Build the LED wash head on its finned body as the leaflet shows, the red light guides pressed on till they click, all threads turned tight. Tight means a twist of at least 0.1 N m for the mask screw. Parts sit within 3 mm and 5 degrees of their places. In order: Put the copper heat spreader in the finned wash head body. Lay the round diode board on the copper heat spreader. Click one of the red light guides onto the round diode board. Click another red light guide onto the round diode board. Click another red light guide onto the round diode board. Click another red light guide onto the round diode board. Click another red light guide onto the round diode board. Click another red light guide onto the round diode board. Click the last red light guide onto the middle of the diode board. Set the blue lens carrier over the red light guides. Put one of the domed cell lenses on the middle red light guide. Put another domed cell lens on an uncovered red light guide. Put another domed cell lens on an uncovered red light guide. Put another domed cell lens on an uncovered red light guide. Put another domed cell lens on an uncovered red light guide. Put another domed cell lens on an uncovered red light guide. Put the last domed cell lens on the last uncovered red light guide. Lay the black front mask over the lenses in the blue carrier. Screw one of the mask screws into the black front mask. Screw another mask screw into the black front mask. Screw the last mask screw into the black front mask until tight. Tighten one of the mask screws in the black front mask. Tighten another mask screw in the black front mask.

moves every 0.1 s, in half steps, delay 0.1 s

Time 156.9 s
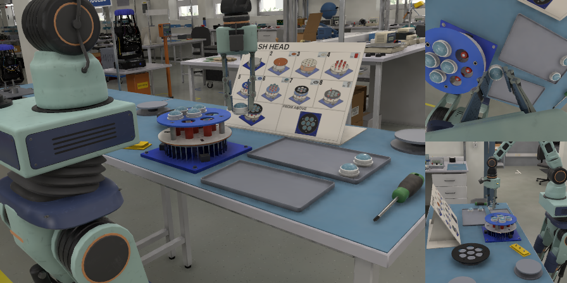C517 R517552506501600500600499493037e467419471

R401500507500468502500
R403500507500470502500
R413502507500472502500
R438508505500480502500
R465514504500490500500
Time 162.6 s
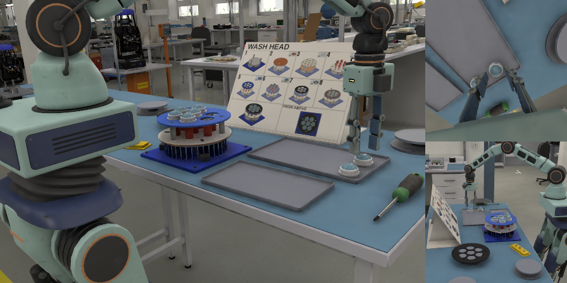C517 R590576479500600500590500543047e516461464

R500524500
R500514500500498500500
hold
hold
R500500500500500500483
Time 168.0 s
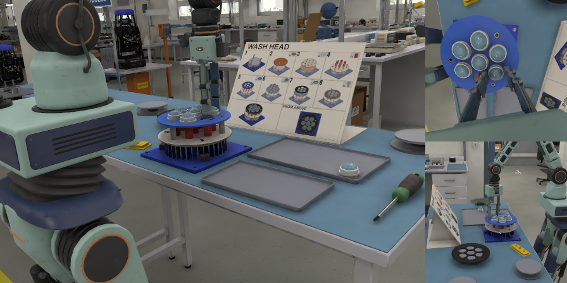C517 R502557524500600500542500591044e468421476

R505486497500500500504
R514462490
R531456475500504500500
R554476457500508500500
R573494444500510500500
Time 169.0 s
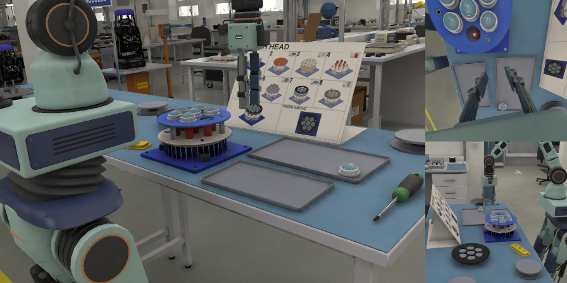C517 R529550503500600500552500586048e474421466

R580500439498510498500
R580500437498512500500
R580502439500512500500
R580504437500510498500
R577516441500510498500
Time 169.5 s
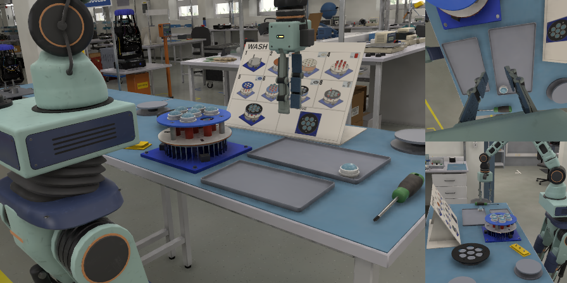C517 R551550486500600500560500580048e485425461

R571536445500510500500e552538495
R565554453500508500500
R561566456498506498500
R557570455498508498500
R557572455500508498500
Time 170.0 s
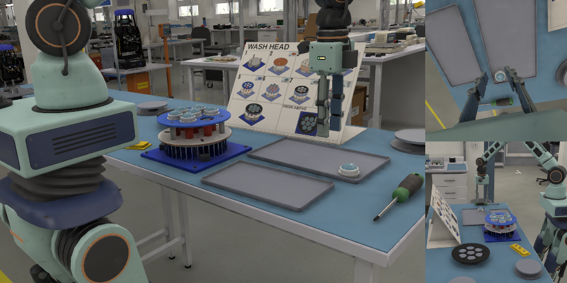C517 R569563472499600500567500575048e500437459

R549562462500506498500
R533542473500504498500
R519522487
hold
hold
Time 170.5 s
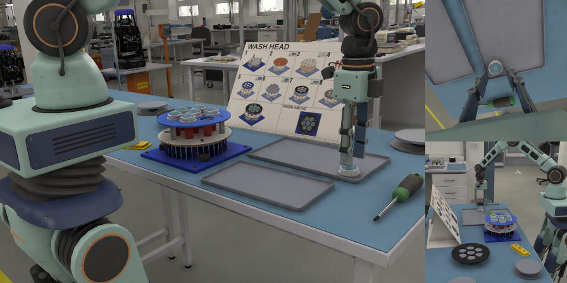C517 R579575464500600500570500572048e511450455

hold
R500500500
R500502500
R500512500
R500520500500502500500
R500526500
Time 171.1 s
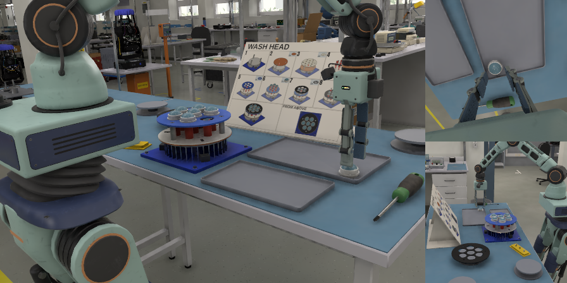C517 R579576464500600500570500572048e512450455

R500522500
R500514500
hold
hold
R500500500500500500483
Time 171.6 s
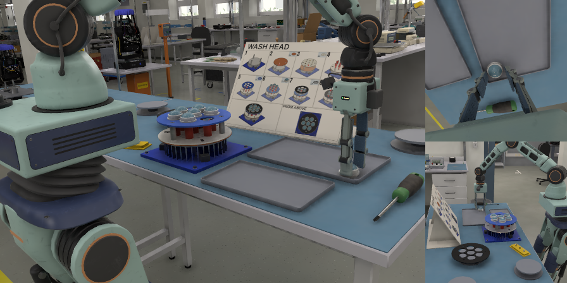C517 R579581464500600500570500571048e513453456

hold
hold
hold
hold
R500500500500500500492
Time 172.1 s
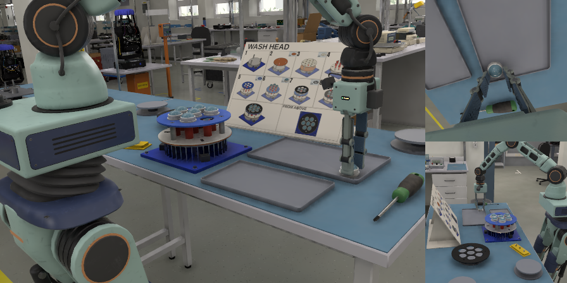C517 R579581464500600500570500571037e513453456

hold
hold
R488488508
R475472516
R457448527
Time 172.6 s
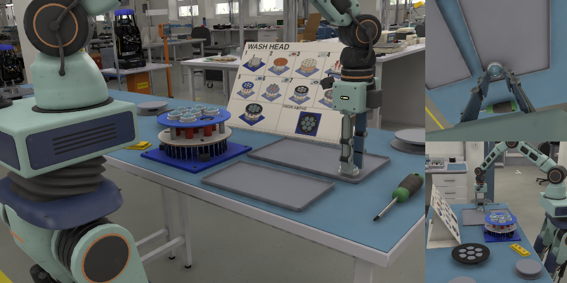C517 R578580465500600500570500571037e513452456

R442432532
R435424537
R432424539
R430426542
R427434544
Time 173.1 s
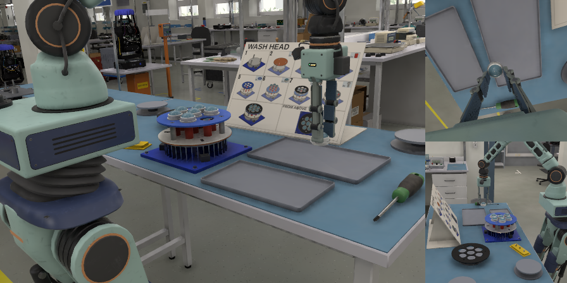C517 R563562474501600500570499571037e497434459

R421456547
R412478552e440464520
R409492555
R409498555
R409500553
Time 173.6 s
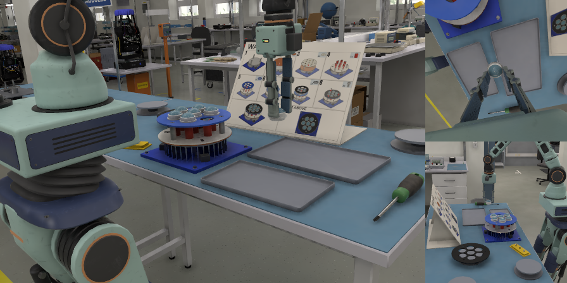C517 R540551487501600500570499571037e479422463

R407500555500500500500
R407500555
R409500553
R411502553
R416502548
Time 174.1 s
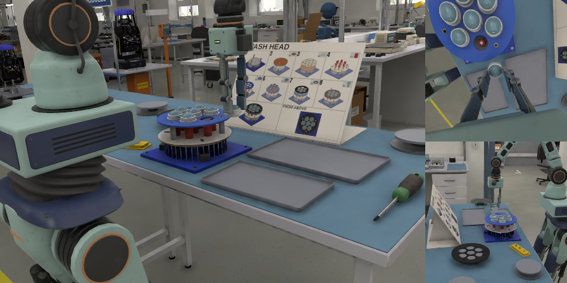C517 R514552502501600500570499571037e466417466

R439508536
R466512520
R486510510
hold
R500500500
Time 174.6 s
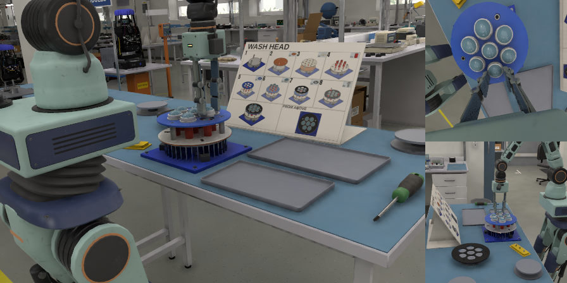C517 R500554511501600500570499571037e462416469

hold
hold
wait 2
R500504500
R500508498
R500512498
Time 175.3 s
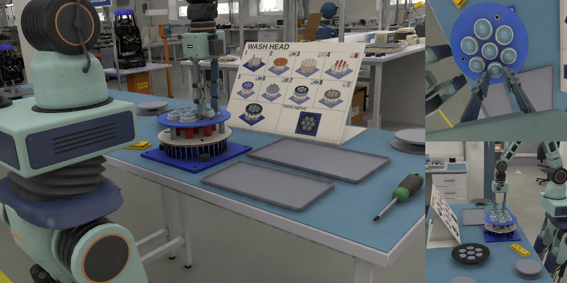C517 R500554511501600500570500571037e462417469

R500512500
R500510500
R500508500
hold
hold
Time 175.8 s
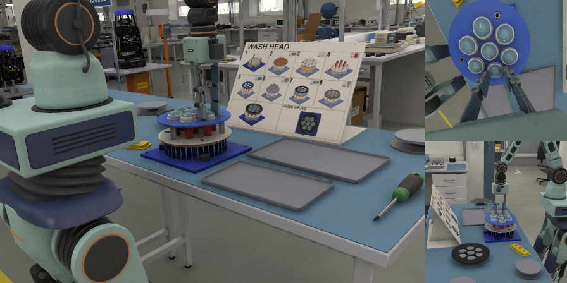C517 R500557510500600500570500571037e464417470

R500504500500500500510
R500504500500500500507
hold
hold
R500484500
R500458500
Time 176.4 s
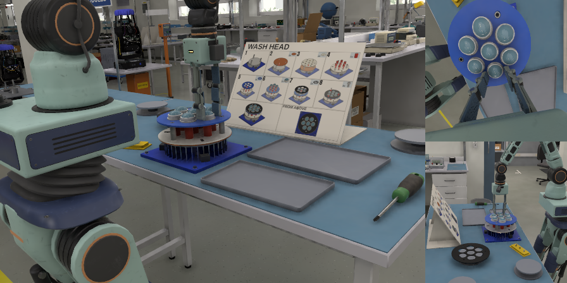C517 R500557510500600500570500571044e464418471

R501450508499506504482
R500462522500516510500
R502478545500528520500
R503490563500542533500
R505496576499552538500
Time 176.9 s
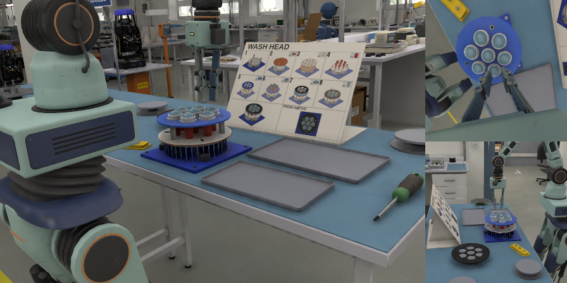C517 R500547515492600501578506562026e463417469

R504500580499552540500
R502504582501552543500
R502510580503550543500
R504516580502548545500
R506524584502548545500e571576535
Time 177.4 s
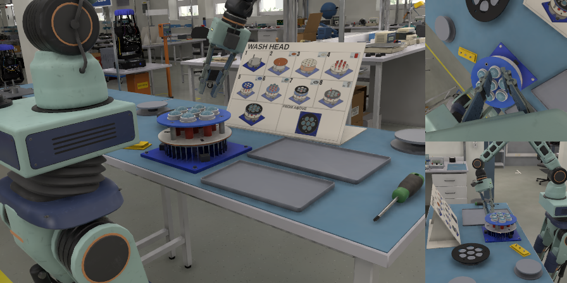C517 R501547537457590512589540520026e482430480

R506534584504546545500e570584531
R504542584506544548500
R506550582506542548500
R506560584507542550500
R506564584508540548500
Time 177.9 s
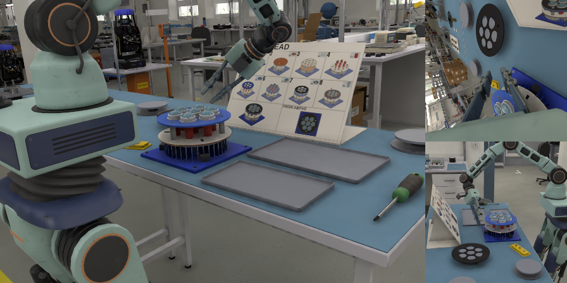C517 R502557560432563537564576488026e501456489

R506566582510536548500
R504558570509530540500
R504540545508520526500
R502520523504512511500
R501510508501506504500
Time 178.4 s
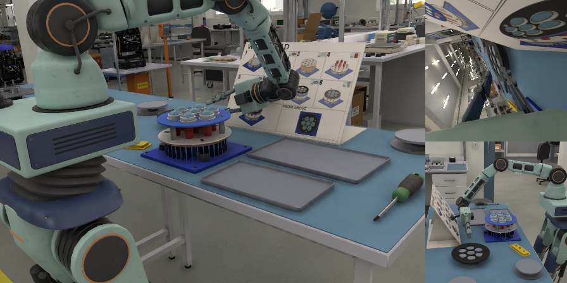C517 R504571580427531561524595481026e513489491

R500504502
hold
hold
hold
hold
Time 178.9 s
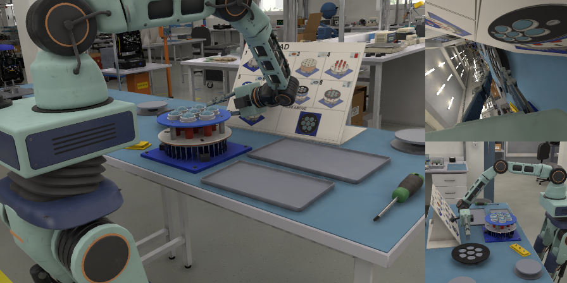C517 R504573581428529563522596481026e513490491

hold
R498508502
R493520505
R490530508
R486534512
R479524517
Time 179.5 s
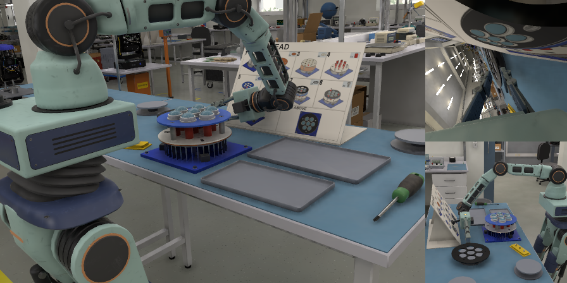C517 R502578582427529563522596481026e513494492

R476510522
R478502521
R483498513
R493496507
R498490502504500503500
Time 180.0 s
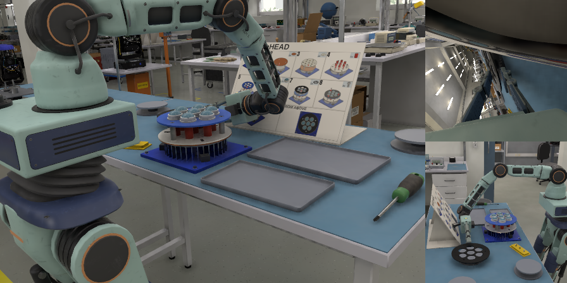C517 R497579587428529563522596481026e511496495

R500480500507500507500
R500474500508500510500
R500474502508500510500
R500484502505500507500
R500492500504500503500
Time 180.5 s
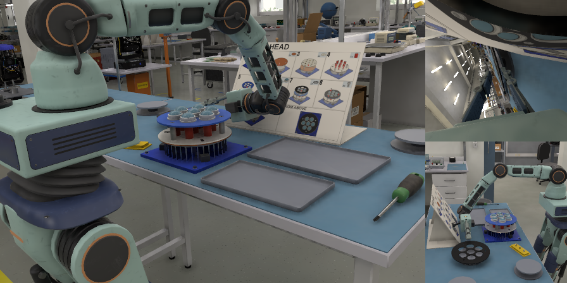C517 R497574587426520564515598487026e512497493

hold
R500500500500500500500
R500500500500500500473
hold
hold
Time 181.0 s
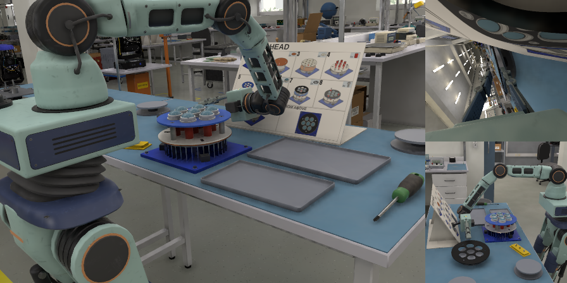C517 R497574587426519564515598488021e512497493

hold
hold
hold
hold
hold
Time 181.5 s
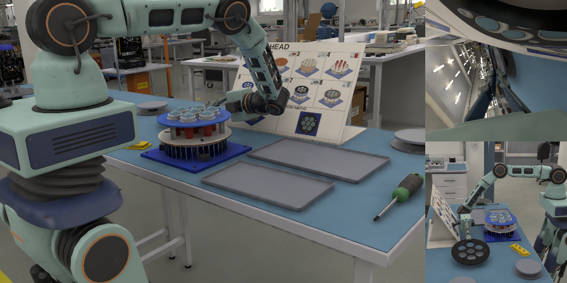C517 R497574587426519564515598488004e512497493

R500492500
R500482500
R500462498
R501444492e499450496
R505442474501500504500
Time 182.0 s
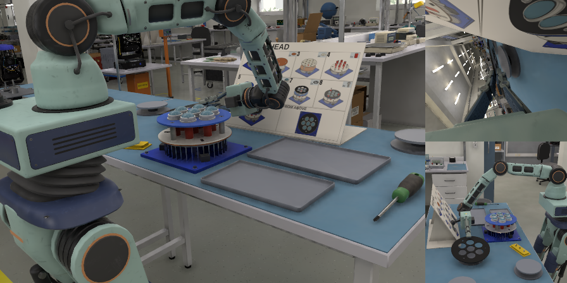C517 R497568587426520564515598487004e513493492

R506450454503498505500
R509456437505498505500
R511456425505500507500
R510460419505500507500
R512464419507498505500
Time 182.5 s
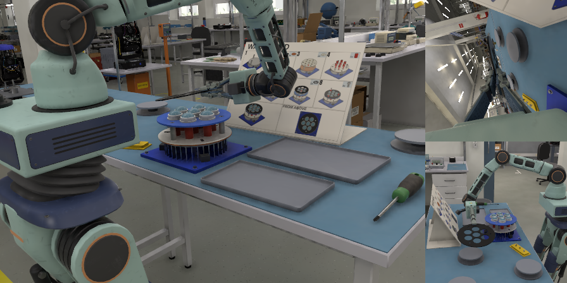C517 R499555571426516565512599489004e515478483

R513468417507498505500
R513472417505498507500
R513478415505498507500
R513484413505498507500
R511490413505498507500
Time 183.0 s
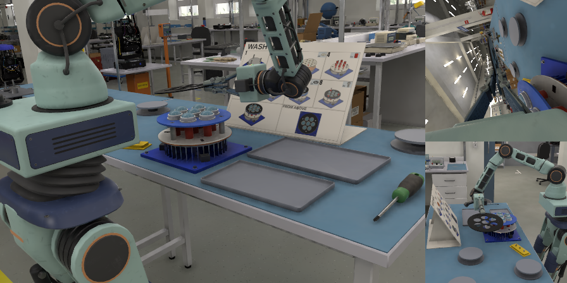C517 R503548548425510565508599494004e518469469

R511496415507498505500
R513504413507500505500
R514510411505500507500e511514461
R513514413505500507500
R513518417505498507500
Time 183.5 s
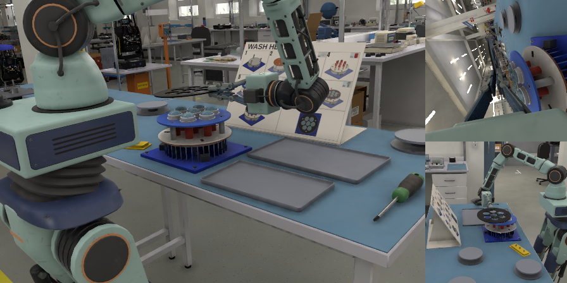C517 R506549523425504566503600498004e521469456

R513520417505498505500
R512522423505500505500
R505516446
R503508470
R502504488
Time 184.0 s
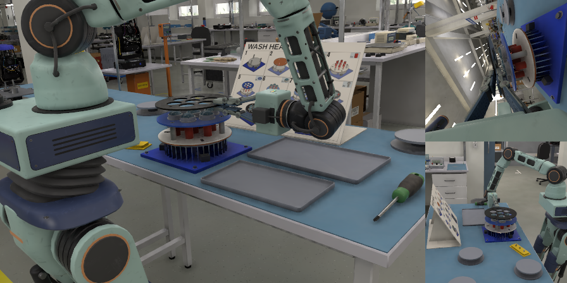C517 R509554504424499565500600501004e524476446

R500500498502500502500
hold
hold
R500500500
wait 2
R500498500502500502500
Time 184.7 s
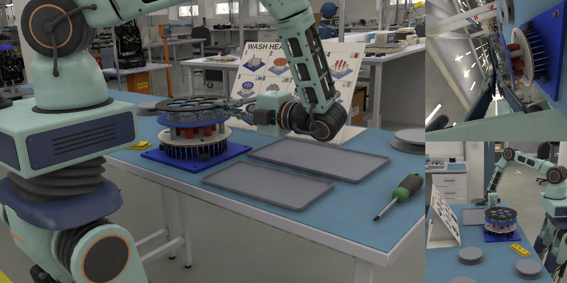C517 R509554503424499565500600501004e524477445

hold
hold
R500502500
R500506500
R498510500502500502500
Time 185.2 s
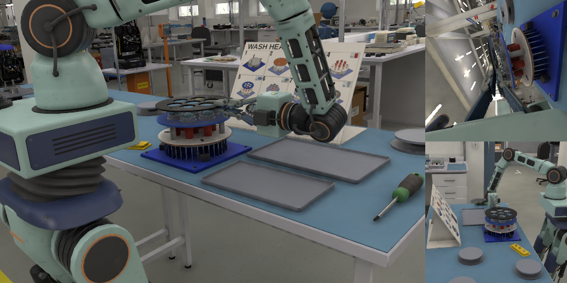C517 R509554503424498565499600502004e525477445

R498512500
R500510500500500500500
R500506500498500498500
R500506500495500493500
R500508500493500493500
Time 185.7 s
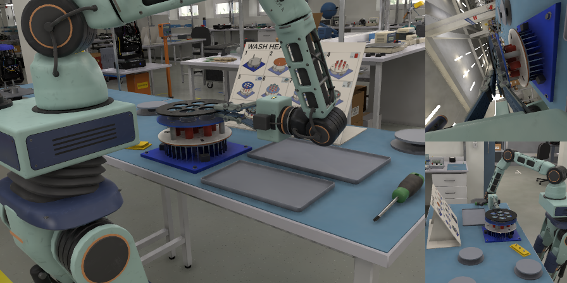C517 R509557503424500565501600500004e525479445

R500506500497500495500
R498502500498500498510
R498500500498500498506
R500500500
hold
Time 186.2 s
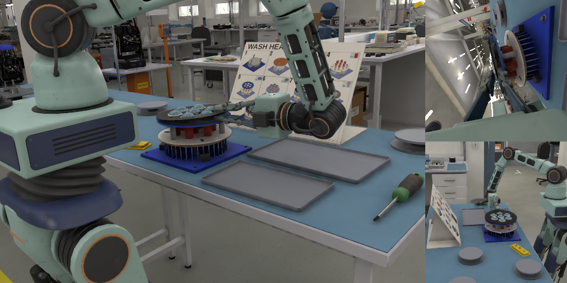C517 R509558503425507565506600496012e524475446

R500502500
R500498500498500498500
R500494500493500495500
R502494498488500488503
R505494497485500483500
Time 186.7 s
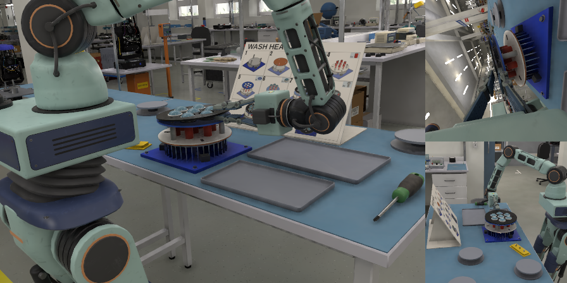C517 R509557503425511565509599493012e523473446

R507496495481500478500
R507498493481500478500
R505500493485500481500
R505502495488500486500
R507508495493500493500
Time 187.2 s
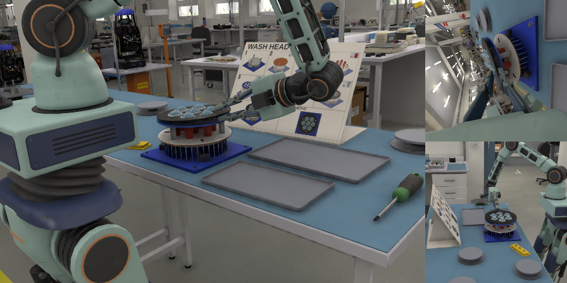C517 R511557502430535562527594478015e517458449

R507512493
R512506488
R517498485
R517496485
R512498490
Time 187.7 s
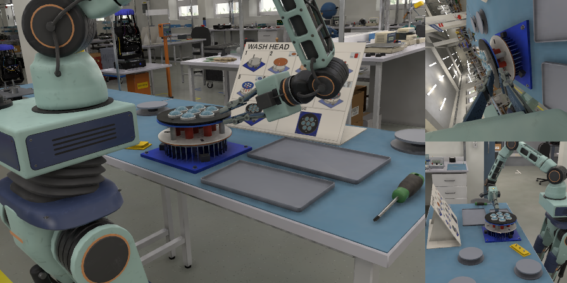C517 R514558499430537561528593476015e517458449

R507498495
hold
hold
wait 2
R500480500
R500458498
